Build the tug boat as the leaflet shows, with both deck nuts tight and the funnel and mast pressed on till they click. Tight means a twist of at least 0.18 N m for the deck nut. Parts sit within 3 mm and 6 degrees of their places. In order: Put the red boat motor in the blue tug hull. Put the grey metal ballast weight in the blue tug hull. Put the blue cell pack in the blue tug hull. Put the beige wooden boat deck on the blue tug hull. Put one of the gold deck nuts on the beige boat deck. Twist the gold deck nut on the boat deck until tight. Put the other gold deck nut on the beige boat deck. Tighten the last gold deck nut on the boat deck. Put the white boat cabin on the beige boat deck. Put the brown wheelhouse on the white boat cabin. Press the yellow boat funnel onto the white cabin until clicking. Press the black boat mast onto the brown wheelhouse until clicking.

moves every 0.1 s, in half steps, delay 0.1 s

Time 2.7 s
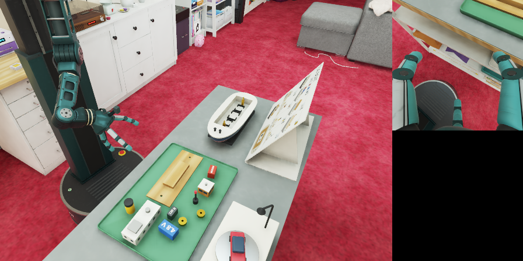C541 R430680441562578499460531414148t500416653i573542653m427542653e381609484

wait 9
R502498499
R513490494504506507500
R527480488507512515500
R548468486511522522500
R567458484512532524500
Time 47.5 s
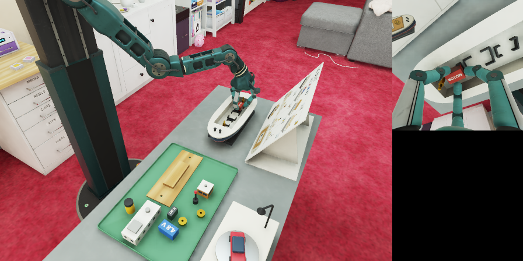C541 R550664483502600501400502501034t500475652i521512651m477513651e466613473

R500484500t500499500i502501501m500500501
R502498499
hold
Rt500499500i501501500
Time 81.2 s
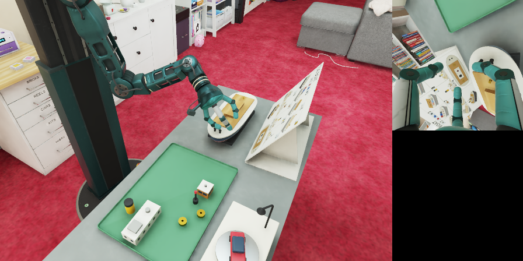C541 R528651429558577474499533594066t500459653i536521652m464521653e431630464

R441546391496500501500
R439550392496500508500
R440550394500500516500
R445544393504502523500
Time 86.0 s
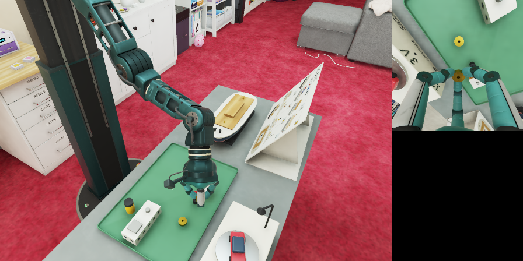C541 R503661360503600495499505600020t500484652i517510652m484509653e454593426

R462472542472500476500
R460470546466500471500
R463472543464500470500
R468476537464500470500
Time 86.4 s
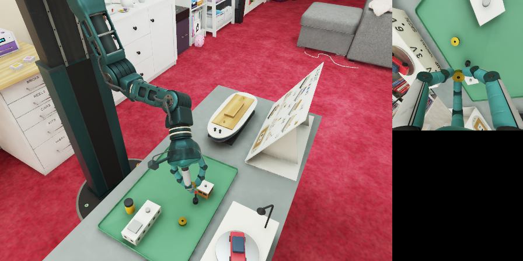C541 R497655368521595475502525597020t500484652i517510652m484509653e436609444

R476482525469500472500
R486488517475498476500i487494494m515490491
R495494509486498486500i487494494m515490491
R498500504493500495500i487494494m515490491
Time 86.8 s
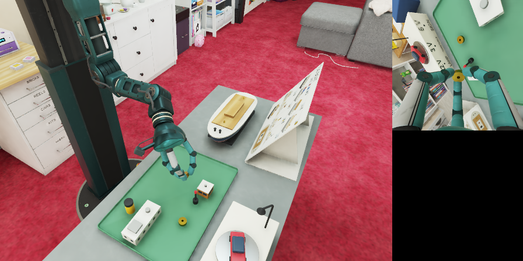C541 R492650373538581456509545589020t500484652i517510652m484509653e421614458

Ri487494494m514490492
Ri487494494m514490492
Ri487494494m514490492
Ri487494494m514490491 B498500503
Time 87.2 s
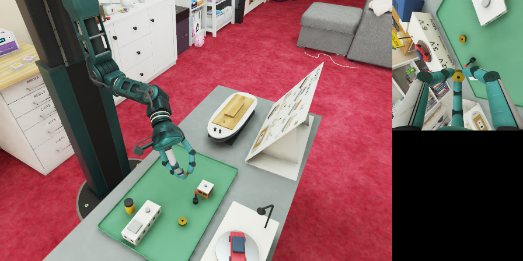C541 R492650374540579453510547588020t500483652i517510652m484509652e420614459

Ri487495494m514490491 B494500510
Ri487495494m514490491 B490500520
R500498503i487495494m514490492 B485500529
Ri487495494m514490492 B480499538
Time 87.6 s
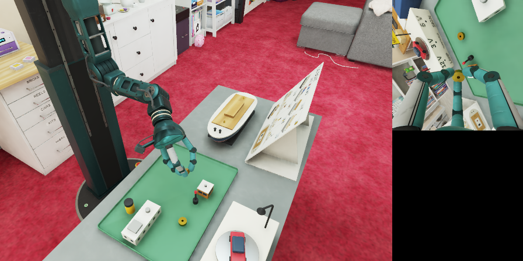C541 R493650377541579454507547588020t500483652i517510652m485509652e418614461

Ri487495494m514490492 B476499546
Ri487495494m514490492 B472499553
R500498503i487495494m514490492 B468498559
Ri487495494m514490492 B464498566
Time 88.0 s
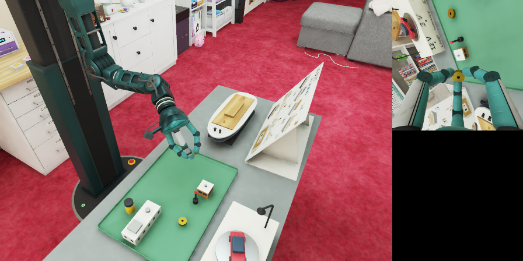C541 R497650397547579460496547588020t500483652i517510652m484509652e413614470

Ri487495494m514490492 B462497570
Ri487495494m514490492 B460497574
R498498501500498500500i487495494m514490492 B458497577
Ri487495494m514490492 B456497580
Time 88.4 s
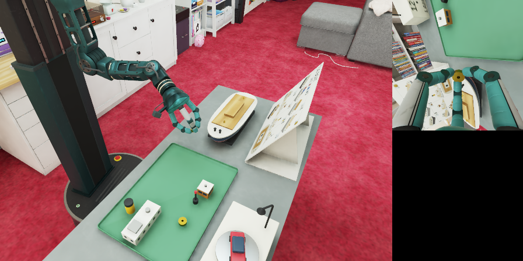C541 R499650429554579471478547585020t500483652i517510652m484509652e401614482

Ri487495494m514490492 B455496584
Ri487495494m514490492 B454496585
Ri487495494m514490492 B454496583
Ri487495494m514490492 B456496580
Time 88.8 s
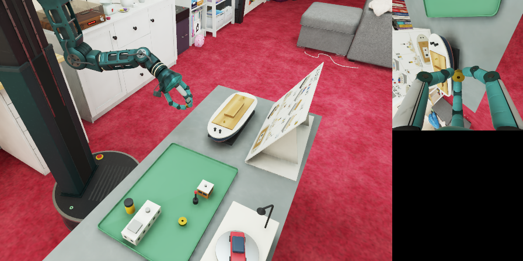C541 R492650466560579485457547577020t500483652i517510652m485509652e384614494

Ri487495494m514490492 B457497578
Rt499511495i487495494m514490492 B458497575
Rt499511495i487495494m514490492 B460497573
Rt499510495i487495494m514490492 B463497569
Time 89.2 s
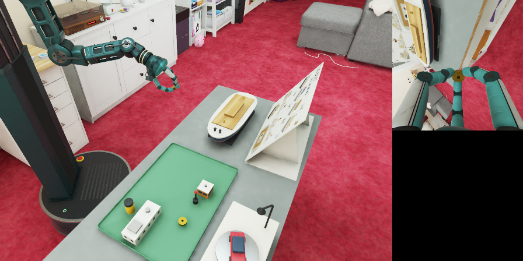C541 R476650499562579499440547565020t500484652i517510652m484509652e365614500

Rt499510495i487495494m514490492 B466497561
R502502499t499510495i487495495m514490492 B470498555
R503502497t499510495i487495494m514490492 B474498547
Rt499510495i487495494m514490492 B478498540
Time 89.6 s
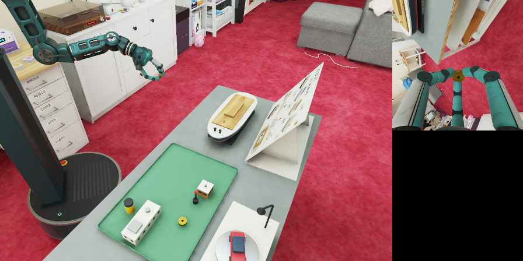C541 R459650522561579511429547552020t500484652i517510652m484509652e349614503

Rt499510495i487495494m514490492 B482499533
R502500499t499510495i487495494m514490492 B486499525
R502500499t499510495i487496494m514490492 B491499517
Rt499510495i487496494m514490492
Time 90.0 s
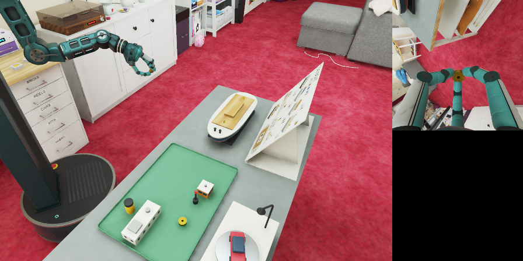C541 R448650533559579518424547545020t500484652i517510652m485509652e341614502

Rt499510496i487496495m514490492 B503499501
R504502499t499510496i488496495m514490492 B511499497
Rt499510496i488496495m514490492 B520499494
Rt499510495i487496494m514490492 B530499491
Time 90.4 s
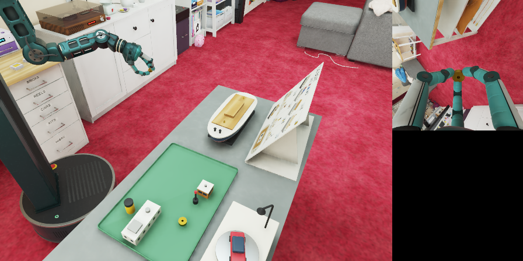C541 R448650533559579518424547545020t500483652i517510652m485509652e341614503

Rt499510495i487496494m514490492 B539499488
Rt499510495i487496494m514490492 B546499485
Rt499510495i488496494m514490492 B552499480
R501502502500502500500t499510495i488496494m514490492 B559499477
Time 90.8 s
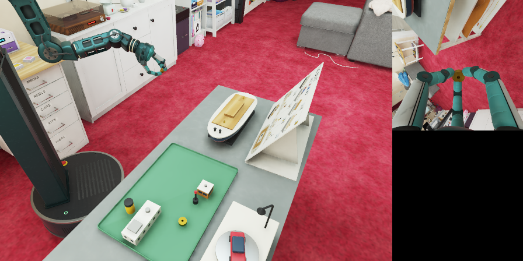C541 R465650532560579515426547548020t500484652i517510652m485509652e356614507

R502500499t499510496i488496495m514490492 B564499474
Rt499510496i488496495m514490492 B567498471
Rt499510495i488496495m514490492 B569498469
R502502499t499510495i488496495m514490492 B570498470
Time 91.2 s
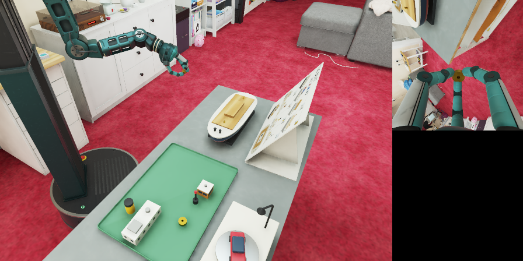C541 R492650530561579509431547555020t500483652i517510652m485509652e382614514

Rt499510495i488496495m514490492 B570498470
Rt499510495i488496495m514490492 B570498469
Rt499510495i488496495m514490492 B567499471
Rt499510496i488496495m514490492 B563499472
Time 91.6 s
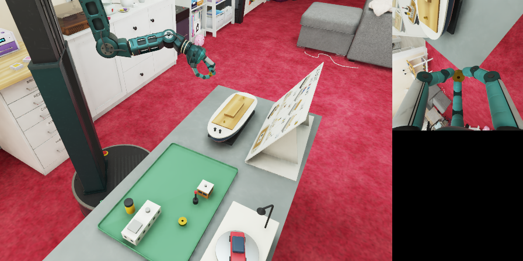C541 R523650523562579503437547561020t500484652i517510652m485509652e412614519

Rt499510496i488496495m514490492 B557499473
Rt499510496i488496495m514490492 B551499476
Rt499510495i488496495m514490492 B544499480
Rt499510495i488496495m514490492 B535500484
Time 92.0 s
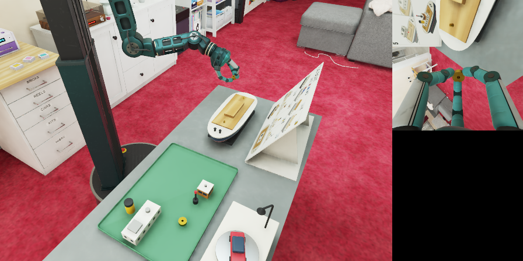C541 R549650516561579498442547566020t500483652i517510652m485509652e437614520

R497496503t499510495i488496495m514490492 B527500488
Rt499510495i488496495m514490492 B518500492
R496496501t499510495i488496495m514490492 B509500495
Rt499510495i488496495m514490492
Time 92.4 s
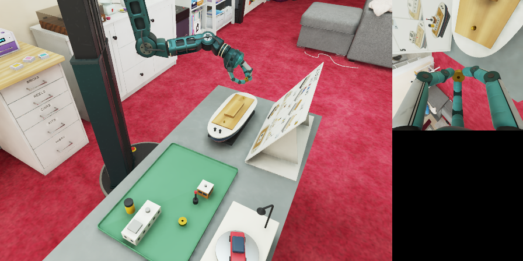C541 R561650513561579496444547568020t500484652i517510652m485509652e449614521

Rt499510495i488496495m514490492
Rt499510495i488496495m514490492
Rt499510496i488496495m514490492
Rt499510496i488497495m514490492
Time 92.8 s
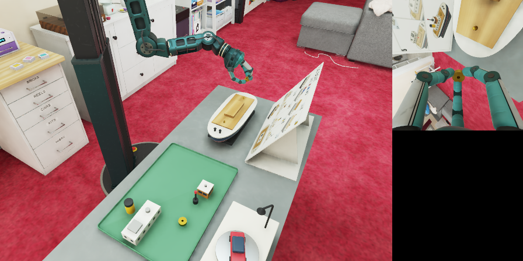C541 R561650512562579496444547568020t500484652i517510652m485509652e450614521

Rt499510496i488497495m514490492
Rt499510495i488497495m514490492
Rt499510495i488497495m514490492
Rt499510495i488497495m514490492
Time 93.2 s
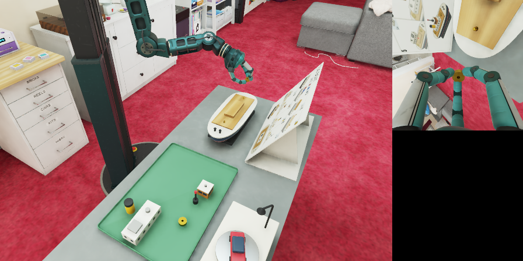C541 R561650512562579496444547568020t500483652i517510652m485509652e450614520

Rt499510495i488497495m514490492
R502500499500500503500t499510495i488497495m514490492
R499502496500498513500t499510495i488497495m514490492
R498502488500494526500t499510495i488497495m514490492
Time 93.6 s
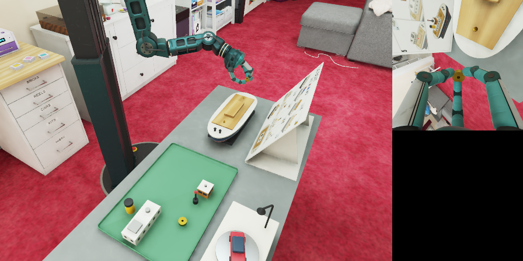C541 R561650512561579496444547568020t500484652i517510652m485509652e450614520

R498504478499492537500t499510496i488497496m514490492
R496508467500488544500t499510496i488497496m514489492
R493514454498484548500t499510496i488497495m514489492
R491516442497480547500t499510495i488497495m514490492
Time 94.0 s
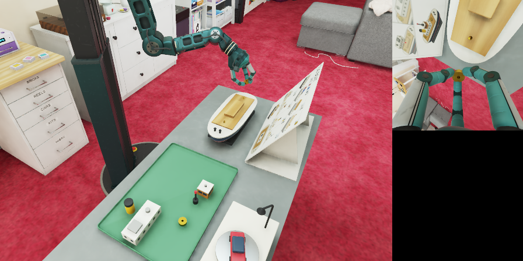C541 R560652508540592499431531565020t500483652i517510652m485509652e459613520

R490516441498480541500t499510495i488497495m514490492
R491514445498482535500t499510495i488497495m514489492
R492512460499486530500t499510495i488497495m514489492
R495508473498490523500t499510496i488497495m514489492
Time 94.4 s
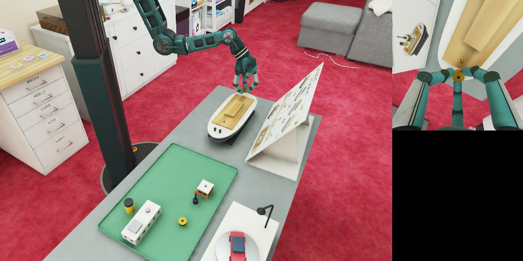C541 R557656496510599501416508554020t500484652i517510652m484509652e471609515

R497504487497494513500t499510496i488497495m514489492
Rt499510496i488497495m514489492
R500500500500500500500t499510495i488497495m514489492
Rt499510495i488497495m514489492
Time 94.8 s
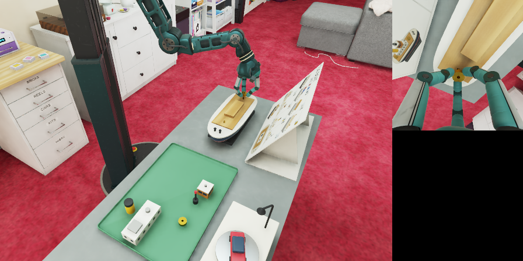C541 R556657492499600500413499549020t500483652i517510652m484509652e476607513

Rt499510495i488497495m514489492
Rt499510495i488497495m514489492
R501506502t499510495i488497495m514489492
R500510500502500499500t499510496i488497495m514489492
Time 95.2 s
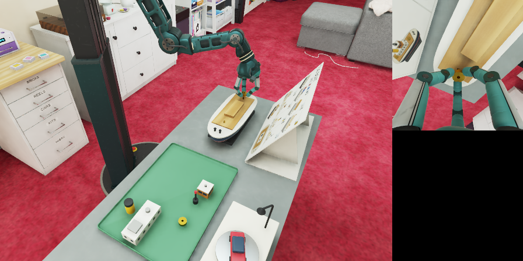C541 R556657492500600501413499550020t500484652i517510652m484509652e476607513

R498512501t499510496i488497495m514489492
R500512500t499510496i488497495m514489492
R500512500t499510495i488497495m514489492
R500508500t499510495i488497495m514489492
